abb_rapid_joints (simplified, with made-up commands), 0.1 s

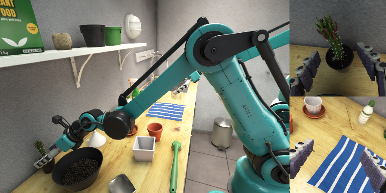R joints 1 -4 120 45 60 117, 519 -33 187, 51 60 -62, 76 -65 0, 89. L joints 34 34 132 -15 37 -162, 625 631 76, 57 57 -59, 71 -70 0, 70. Torso joints 28. Camera 44 637 470, 69 -63 -37, -69 -73 -5
T_ROB_R: MoveAbsJ [1.4,-4.3,119.8,44.9,60.4,116.5], v10, fine, tool0;
T_ROB_R: g_MoveTo 88.6;
T_ROB_L: MoveAbsJ [34.3,34.4,132.1,-14.6,37.4,-161.8], v10, fine, tool0;
T_ROB_L: g_MoveTo 70.1;
Set_torso [28.0];

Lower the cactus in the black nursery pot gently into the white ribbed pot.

T_ROB_L: MoveAbsJ [34.4,35.3,132.3,-14.4,37.4,-162.0], v40, fine, tool0;
